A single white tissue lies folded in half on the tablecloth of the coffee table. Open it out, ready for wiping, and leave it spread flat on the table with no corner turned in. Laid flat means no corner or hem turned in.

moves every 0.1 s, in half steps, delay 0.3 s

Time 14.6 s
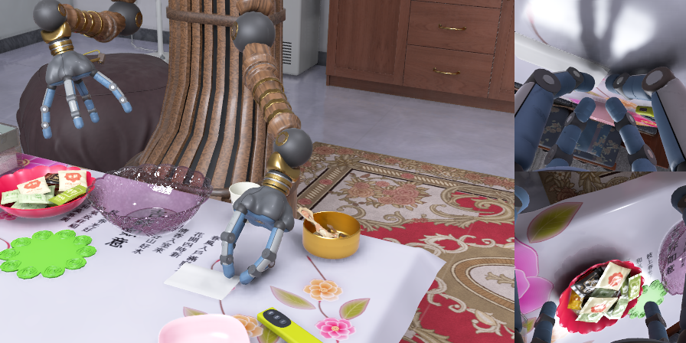C524 R393655681531592475505472404196t500390679i609500679m500609679r391500679e404612795 L494684545460570441563568538025t500523679i523500679m500478679r477501679e504599680

L500506504506502508500
L499504503507500510500
L501504502510490513500t500504501
L503504501513482518500
L504502498514478520500
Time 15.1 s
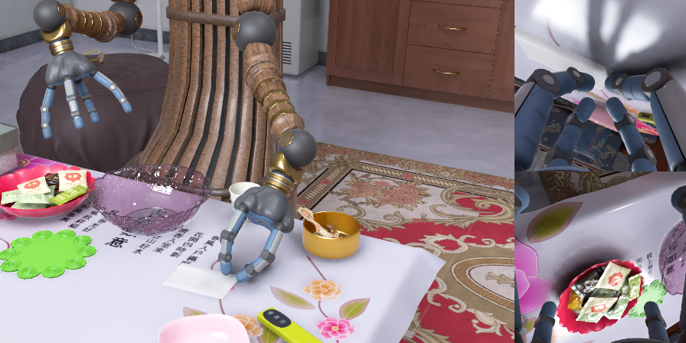C524 R393655681531592475505472404196t500390679i609500679m500609679r391500679e404612795 L493684547455570445558570542025t500522679i523500679m500478679r477501679e505598678

L505502498515478519500
L506504499515478518500
L506504499515478518500t500502501
L504504500515478519500
L504502500515478519500
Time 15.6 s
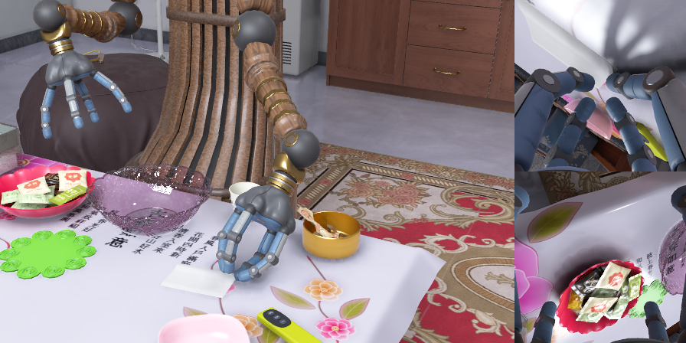C524 R393655681531592475505472404196t500390679i609500679m500609679r391500679e404612795 L494684547453569445535572560027t500524679i523500679m500478679r477501679e505597677

L507504501514478520500t500501501
L507504501513478518500
L506504499515478518500t500499500
L504504500515478519500
L505504502515478519500
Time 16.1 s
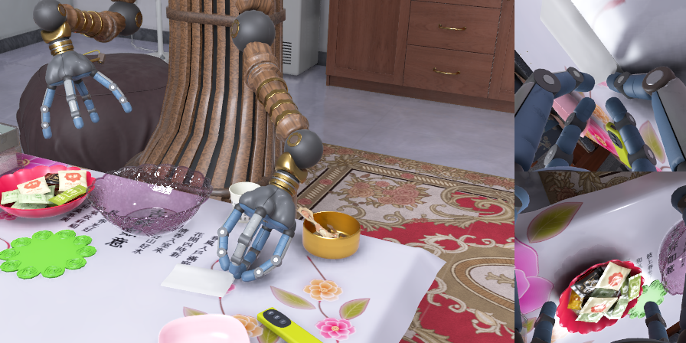C524 R393655681531592475505472404196t500390679i609500679m500609679r391500679e404612795 L495684547453568445508566575027t500524680i523500679m500478679r477501679e504597677

L505506502515478519500t500499499
L505506502514478520500
L505504502513478518500
L505504502515476518500
L504504500514474520500e477510522
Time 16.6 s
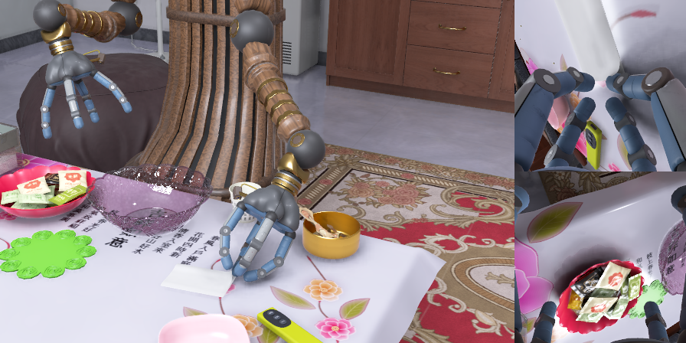C524 R393655681531592475505472404196t500390679i609500679m500609679r391500679e404612795 L496684548452568444480553582026t500523679i523500679m500478679r477501679e503597677

L506504499514472520500
L506504499513472518500
L504504500513472518500
L503504501512474521500
L501504502512474521500r499500500
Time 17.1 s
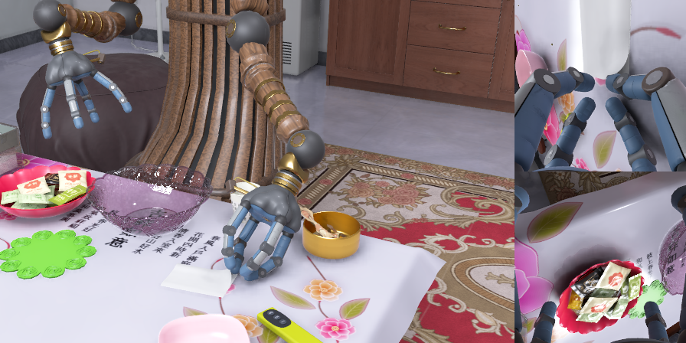C524 R393655681531592475505472404196t500390679i609500679m500609679r391500679e404612795 L497684548454566441451536579026t500523679i523500679m500478679r478500679e501598679

L503504503512472521500
L502504504512472521500
L502504504512474521500r497502501
L502506504512474521500r496502502
L502506504512474521500
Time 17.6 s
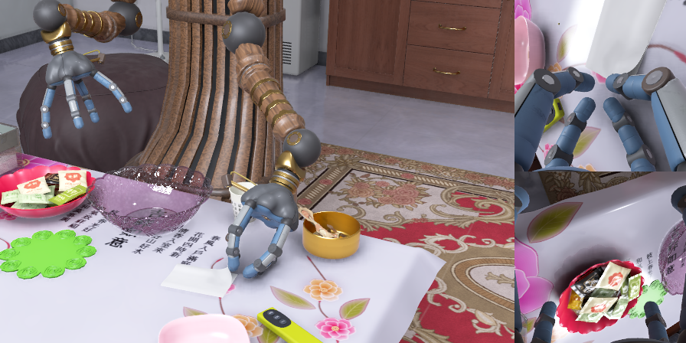C524 R393655681531592475505472404196t500390679i609500679m500609679r391500679e404612794 L497683549457565437426515566026t500523679i523500679m500478679r480499678e498600683

L500508504510474522500r495502502
L499508503510472522500r495502502
L499508503511472524500r494502502
L497508503511474524500r493502503
L496508506508474523500
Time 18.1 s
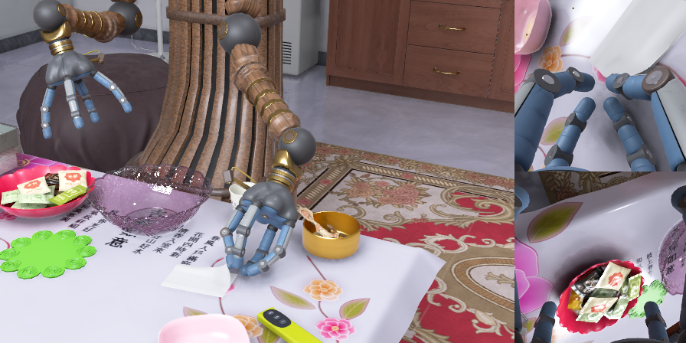C524 R393655681531592475505472404196t500390679i609500679m500609679r391500679e404612794 L497683550461564434411493545026t500523679i523500679m500478679r480499678e495601686

L496508506508474523500r492501503
L495508504509474524500e478506528
L495510504509474524500r492500503
L495510504508474523500
L495510504507476521500
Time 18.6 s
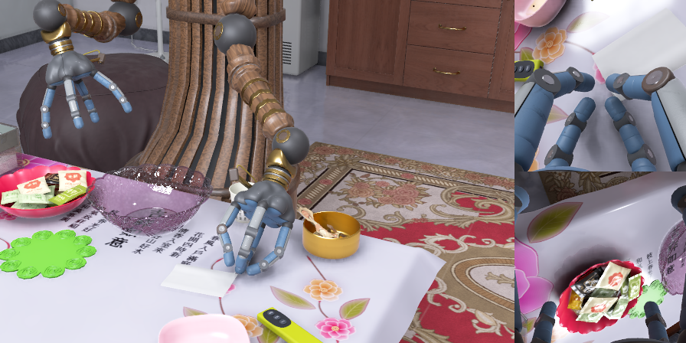C524 R393655681531592475505472404196t500390679i609500679m500609679r391500679e404612794 L496683551464562430407469520026t500523679i523500679m500478679r478501679e492602690

L496510502504486514500
Lr494499502
L500508500500500500500
L500506500500500500500r494498502
hold
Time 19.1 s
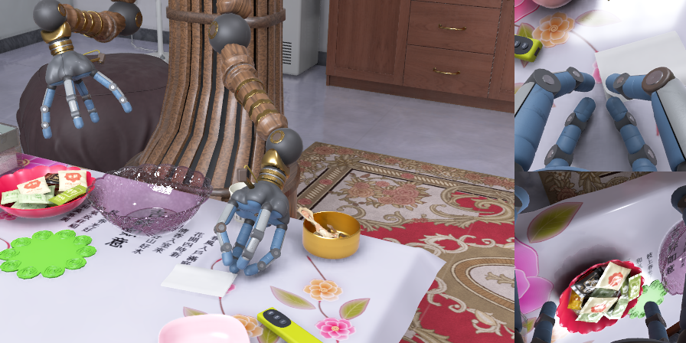C524 R393655681531592475505472404196t500390679i609500679m500609679r391500679e404612794 L496684552467561428411455503026t500523679i523500679m500478679r477501679e489602692

hold
L506504504t500503500i503500500m500497500r492498501
L511498510t500509500i509500500m500491500r485498501
L516494517t500509500i509500500m500491500r484498500
L518494520r486498500
L518494520
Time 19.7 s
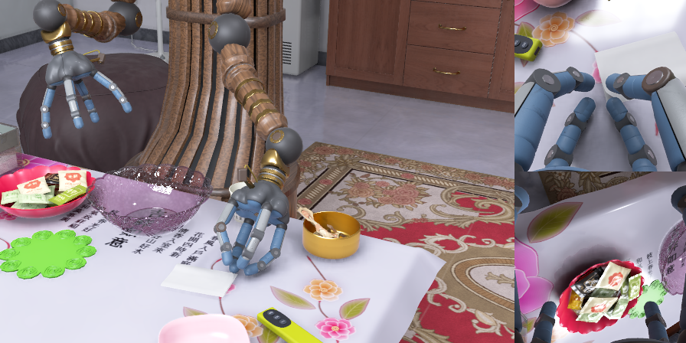C524 R393655681531592475505472404196t500390679i609500679m500609679r391500679e404612794 L496684553467561428411454502029t500525679i524500679m500476679r474501679e490603694

L516496517r494498501
L510498508r498498501
Lr506500500
Lr508501499
Lr507502499
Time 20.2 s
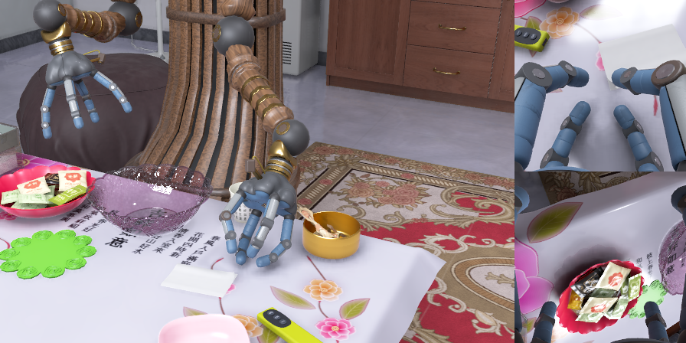C524 R393655681531592475505472404196t500390679i609500679m500609679r391500679e404612794 L500681558467561428411455502045t500532679i532500679m500468679r459499679e492606700

L502504495501498497500r504501500
L498500477505492491500
L493496457508486483500
L492496449511482480500
L493496451511486475500
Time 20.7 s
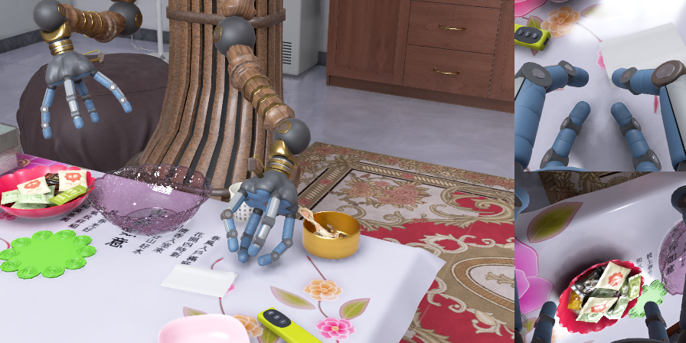C524 R393655681531592475505472404196t500390679i609500679m500609679r391500679e404612794 L500681557469562428410456501045t500532679i532500679m500468679r467500679e490605699

L497496469501514460500
L499500489492546444500
L503504501489562437500
L503504501488564435500
L502504499489564437500
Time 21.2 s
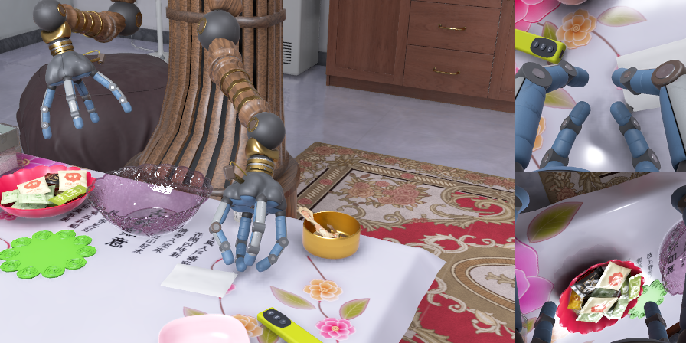C524 R393655681531592475505472404196t500390679i609500679m500609679r391500679e404612794 L499679547487571430401483501045t500533679i532500679m500468679r467500679e485601691

L500504500490566439500
L502504499490566439500
L502504499487564438500
L502504499487564438500
L503504501489564437500
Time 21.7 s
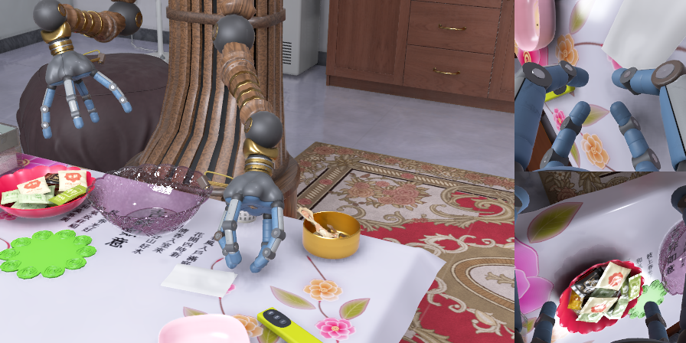C524 R393655681531592475504472404196t500390679i609500679m500609679r391500679e404612794 L499679547488571431429542556045t500533679i532500679m500468679r467500679e494604694

L502502499489564437500
L502504499491560442500
L502512499495538465500
L502516499
L502512499
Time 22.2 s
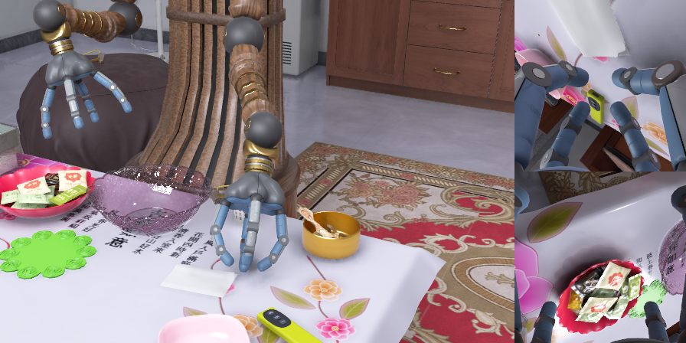C524 R393655681531592475505472404196t500390679i609500679m500609679r391500679e404612794 L499679547488571430506571571045t500533679i532500679m500468679r467500679e499605695

hold
hold
hold
L498508501499516489500t500495500i495500500m500505500r506500500
L492512502500532480500
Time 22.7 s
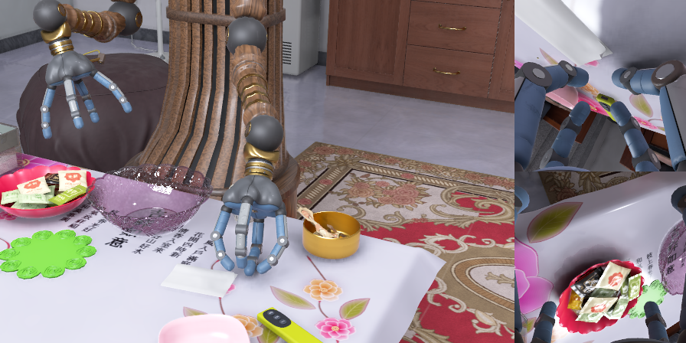C524 R393655681531592475505472404196t500390679i609500679m500609679r391500679e404612794 L499681547487571431521570568045t500533679i532500679m500468679r467500679e500605694

L490514502501536478500t500495500i495500500m500505500r506500500
L490514502501536478500t500495500i495500500m500505500r505500500
L490514502500536476500t500499500i498500499m500502499r502500499
L489512501499534478500t500496498i493500497m500507497r507500497
L487508501500520487500t500498500i498500500m500502500r502500500
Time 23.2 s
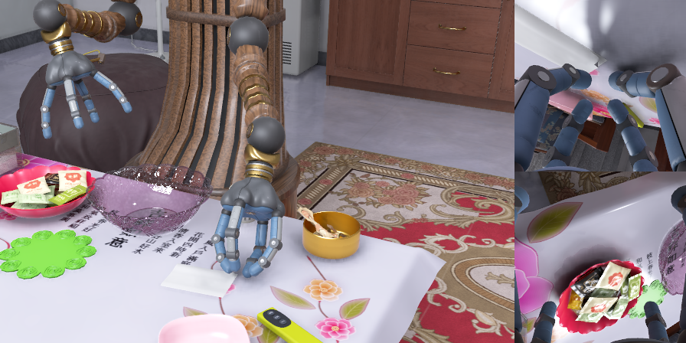C524 R393655681531592475505472404196t500390679i609500679m500609679r391500679e404612794 L496683548482574435549564559033t500526679i527500679m500474679r474500679e501604692

L490504502501506497500t500499500i497500499m500502499r503500499
L492502502502500505500t500498499i497500498m500503498r504500498e486502508
L493502499504498509500i496500498m500504498r505500498e488500503
L492502497505498511500t500498499i497500499
L497502497505494515500t500499500
